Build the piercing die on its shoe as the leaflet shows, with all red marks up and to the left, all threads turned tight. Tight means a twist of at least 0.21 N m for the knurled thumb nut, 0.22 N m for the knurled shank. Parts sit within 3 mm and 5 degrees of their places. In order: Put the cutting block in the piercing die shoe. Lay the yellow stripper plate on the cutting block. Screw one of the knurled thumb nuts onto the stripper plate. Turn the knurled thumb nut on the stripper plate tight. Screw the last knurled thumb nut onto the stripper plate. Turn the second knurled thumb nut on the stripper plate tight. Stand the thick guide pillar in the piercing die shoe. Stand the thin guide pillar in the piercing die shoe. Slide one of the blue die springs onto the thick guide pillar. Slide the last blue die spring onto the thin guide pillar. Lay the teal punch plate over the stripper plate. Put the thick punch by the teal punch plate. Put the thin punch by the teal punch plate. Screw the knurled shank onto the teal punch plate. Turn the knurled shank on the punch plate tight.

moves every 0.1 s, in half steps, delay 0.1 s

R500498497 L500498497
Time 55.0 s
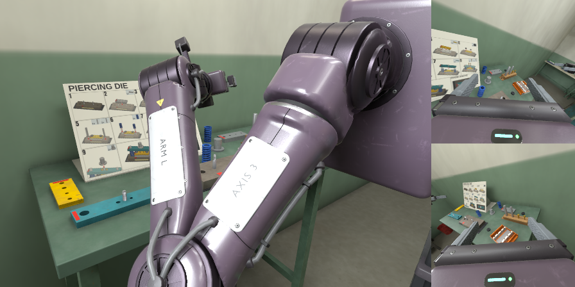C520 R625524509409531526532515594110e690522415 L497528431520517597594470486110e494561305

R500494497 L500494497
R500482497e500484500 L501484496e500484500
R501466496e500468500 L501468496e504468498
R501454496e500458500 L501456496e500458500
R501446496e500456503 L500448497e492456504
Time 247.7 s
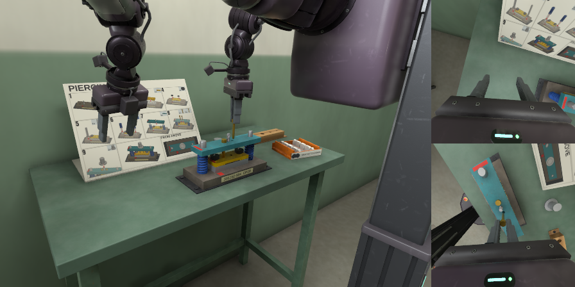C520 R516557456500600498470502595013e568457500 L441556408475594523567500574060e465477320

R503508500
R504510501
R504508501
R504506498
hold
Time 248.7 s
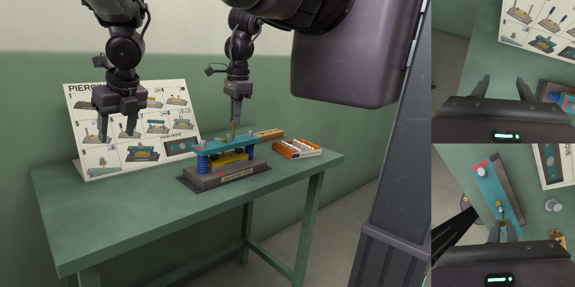C520 R516557456500600498470502595013e568457500 L441556408475594523567500574060e465477320

hold
hold
R497504500
R493508500
R496510499
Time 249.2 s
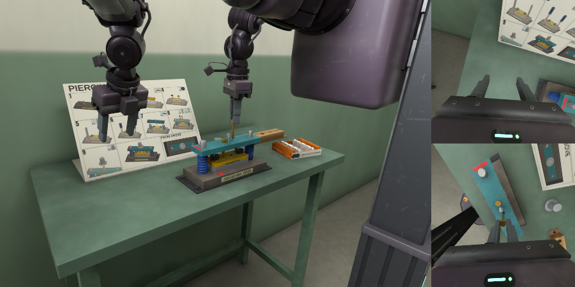C520 R515557456500600498470502595013e568457499 L441556408475594523567500574060e465477320

R501510498
R504506501502500501500
hold
R504506501
hold
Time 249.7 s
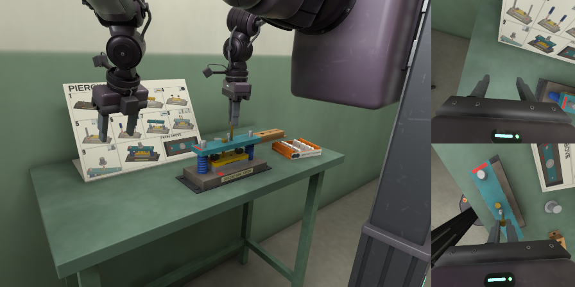C520 R514558455500600499470501595013e567458499 L441556408475594523567500574060e465477320

R504504501
R504496501
R504488501
R504488501
hold
R504496498
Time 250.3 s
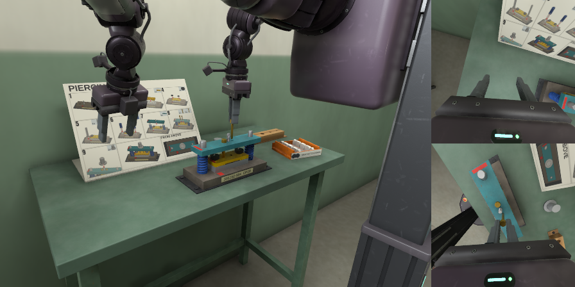C520 R515557456500600499470501595013e567457499 L441556408475594523567500574060e465477320

hold
R503500500
R504504501
R508508503
R506510502
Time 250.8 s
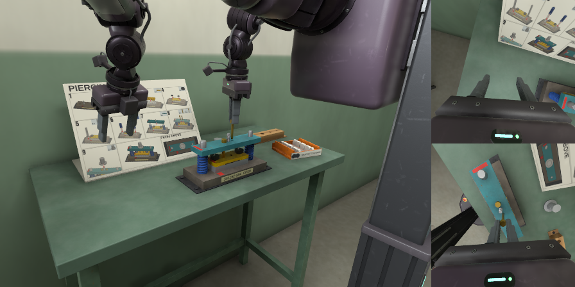C520 R515558456500600499470501595013e567457499 L441556408475594523567500574060e465477320

R504510501
hold
R504502501501500498500
hold
hold
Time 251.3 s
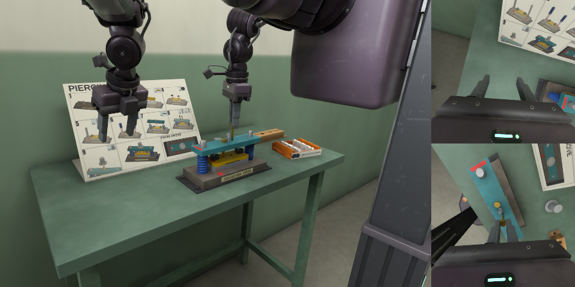C520 R515559456500600499470501595013e567458499 L441556408475594523567500574060e465477320

R504498501
hold
hold
R504498501
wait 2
R504508501
R504520501
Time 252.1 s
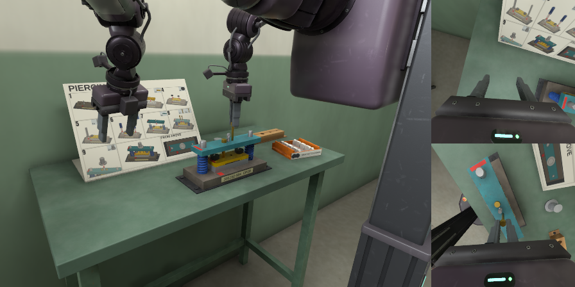C520 R515559456500600499470501595013e567458499 L441556408475594523567500574060e465477320

R504524501
R503524502
R504526501
R504526501e489510495
R504522501
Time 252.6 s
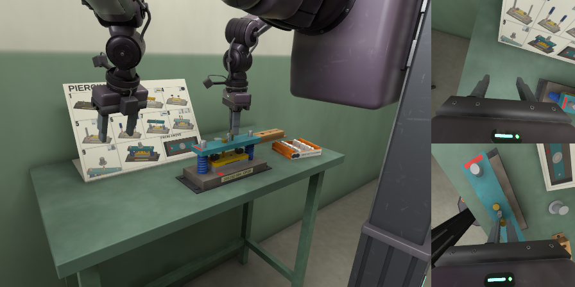C520 R515567456501600499470501595013e565462499 L441556408475594523567500574060e465477320

R504520501
R504518501
R503514502
hold
hold
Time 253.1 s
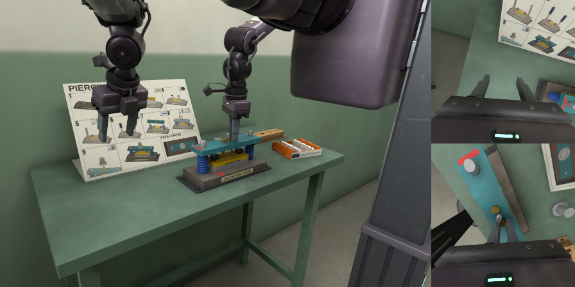C520 R515571456501600499470501595013e563465499 L441556408475594523567500574060e465477320

R504500501500500500514
hold
hold
hold
R502498501
R502484501
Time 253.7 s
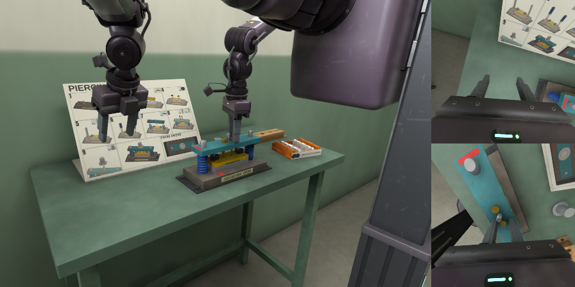C520 R515571456500600499470501595026e564465499 L441556408475594523567500574060e465477320

R502466501500500500525
R501452506500496500500
R498448516500492500500
R492468549500488500500
R485496580500486500500
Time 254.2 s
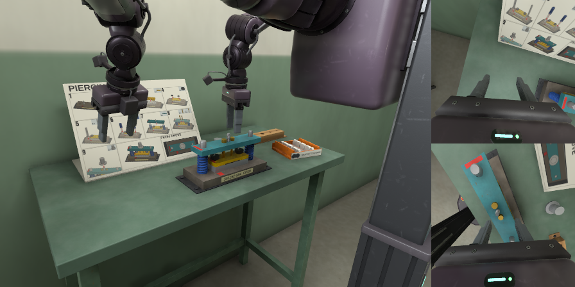C520 R515562458501600500467501594052e567459499 L441556408475594523567500574060e465477320

R482514595500486500500
R481522597502484501500
R481524592502484501500
R484526589499486502500e499506502
R485530587499486502500e493512500
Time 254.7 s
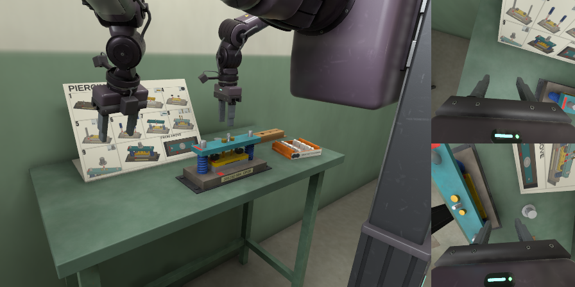C520 R509565483501600500454500589052e571460503 L441556408475594523567500574060e465477320

R483534586502486501500e490530503
R487542574502486501500e485550504
R490544559502486501500e488552504
R496538534502488501500e490546503
R499528512502492501500
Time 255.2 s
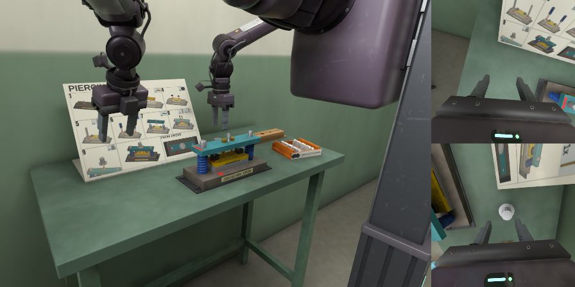C520 R505576504501600500442501581052e569468504 L441556408475594523567500574060e465477319

R503516502
hold
hold
hold
R503512500499500502494
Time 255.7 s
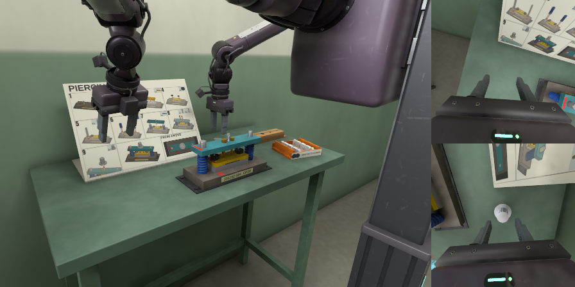C520 R504580506500600500439500579052e569472504 L441556408475594523567500574060e465476319

R502526497
R502532497
R501534498
R504536498
R503534500
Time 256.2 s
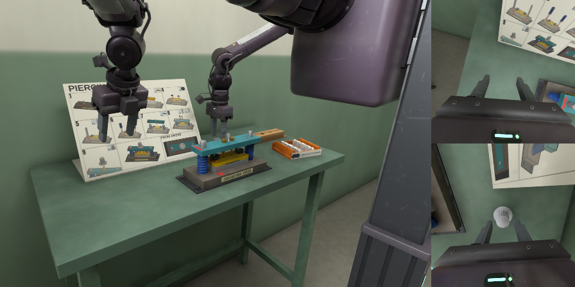C520 R504587505500600500439500579046e567476503 L441556408475594523567500574060e465476319

R503530500
R504524501e493524495
R503512500e497520498
R503502500
hold
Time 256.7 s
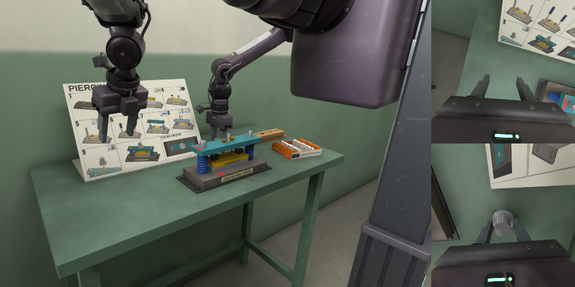C520 R504595505500600500439500579046e566482503 L441556408475594523567500574060e465477319

R504500501500500500460
R503498500500500500460
R503498500500500500460
hold
R504498501500500500460
hold
